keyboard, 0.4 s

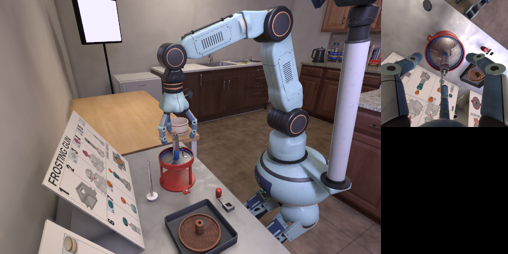R -57 305 610, 0 100 1, 46 1 -89, 96, tips 0 -57 147, 48 28 147, -48 28 147. Base. Camera 498, -1 42 91, 100 2 0

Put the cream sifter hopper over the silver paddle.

> a1 r51 w24 z42 thumb 0 -5 0 index 5 3 0 middle -5 3 0
